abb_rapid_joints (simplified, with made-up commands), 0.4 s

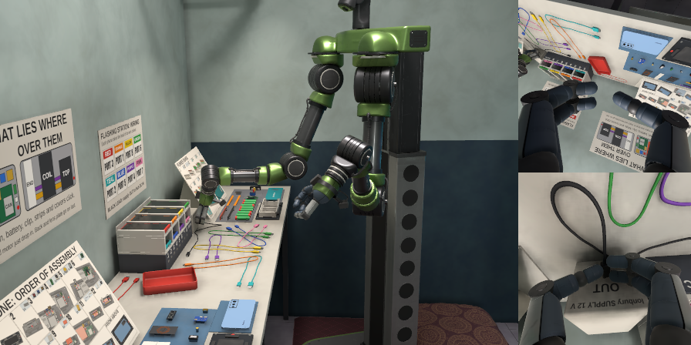R joints 3 16 77 -41 -89 -71, 603 -323 32, 27 -5 -96, 28 96 3, 5, tips 0 -10 127, 12 11 129, -12 13 130. L joints 56 3 131 27 -95 -136, 422 452 292, 57 -46 -68, 40 88 -26, 20, tips 0 19 129, 12 -17 130, -12 -17 130. Torso joints 675. Base. Camera 844 1790 735, -23 -95 -23, -97 24 -3
T_ROB_R: MoveAbsJ [2.9,15.7,77.1,-40.7,-88.7,-70.8], v10, fine, tool0;
T_ROB_R: g_MoveTo 5.1;
T_ROB_R: Set_thumb [0.0,-10.4,127.0];
T_ROB_R: Set_index [11.5,10.9,129.2];
T_ROB_R: Set_middle [-11.5,12.7,129.8];
T_ROB_L: MoveAbsJ [55.6,3.3,131.4,27.1,-94.9,-135.7], v10, fine, tool0;
T_ROB_L: g_MoveTo 19.6;
T_ROB_L: Set_thumb [0.0,19.3,129.5];
T_ROB_L: Set_index [11.5,-17.4,130.2];
T_ROB_L: Set_middle [-11.5,-17.4,130.2];
Set_torso [675.3];
Set_base [0.0,0.0,0.0];

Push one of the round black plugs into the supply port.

T_ROB_R: MoveAbsJ [2.9,15.8,77.0,-40.7,-88.6,-70.7], v10, fine, tool0;
T_ROB_R: g_MoveTo 20.1;
T_ROB_R: Set_thumb [0.0,-19.7,129.4];
T_ROB_R: Set_index [11.5,18.4,131.0];
T_ROB_R: Set_middle [-11.5,17.7,130.3];
T_ROB_L: MoveAbsJ [55.7,3.3,131.5,27.1,-95.0,-135.7], v10, fine, tool0;
T_ROB_L: g_MoveTo 20.1;
T_ROB_L: Set_thumb [0.0,18.6,129.3];
T_ROB_L: Set_index [11.5,-16.9,130.4];
T_ROB_L: Set_middle [-11.5,-17.0,130.4];
Set_base [0.2,-0.1,0.0];
